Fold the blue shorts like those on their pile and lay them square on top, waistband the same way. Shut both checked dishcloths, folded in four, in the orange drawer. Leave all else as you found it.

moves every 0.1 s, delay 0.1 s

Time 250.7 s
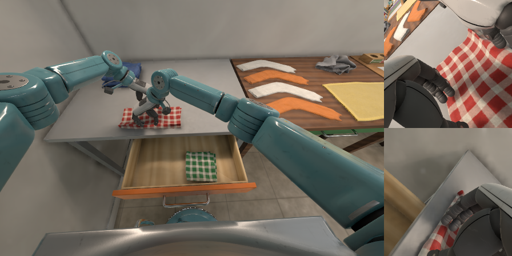C555 R450612336500600500400500495042t515518625i521575626m504575625e534564301 L448612363500600500400500495042t515481625i521425626m504425625e412548299 E497554

R500508500e500498501 L500508500
R500507500e500499501 L500507500
R500506501e500499501 L500505500
R500504500e500498501 L500504500
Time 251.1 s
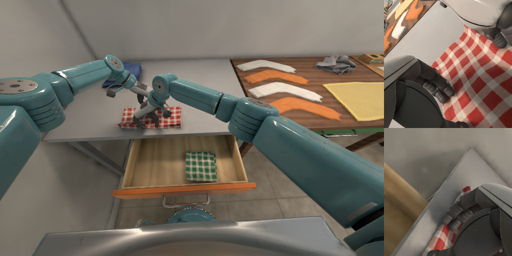C555 R450615336500600500400500495042t515518625i521575626m504575625e534563302 L448615364500600500400500495042t515481625i521425626m504425625e413549299 E497554

R500502500e500498501 L500503500
R500502500e500497501
hold
hold
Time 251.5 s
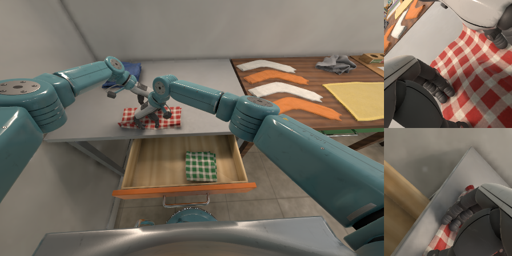C555 R450616336500600500400500495042t515518625i521575625m504575625e534562302 L448616364500600500400500495041t515482625i521425625m504425625e414550299 E497554

hold
Rt500505500i500495500m500496501 Lt500495500i500505500m500505500
Rm500496500
Rt500505500i500495500m500495500 Lt500495500i500505500
Rt500505500i500494500m500495500 Lt500495500i500506500m500505500
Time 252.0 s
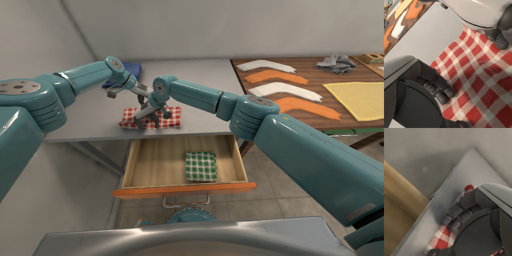C555 R450616336500600500400500495035t515521625i521571626m504572625e534562302 L448616364500600500400500495035t515479625i521429626m504429625e414550299 E497554

Rt500505500i500494500m500495500 Lt500495500i500506500m500505500
Rt500505500i500494500m500495500 Lt500495500i500506500
Rt500505500i500494500m500495500 Lt500495500i500506500m500505500
Rt500506500i500494500m500495500 L500503500t500494500i500506500m500505500
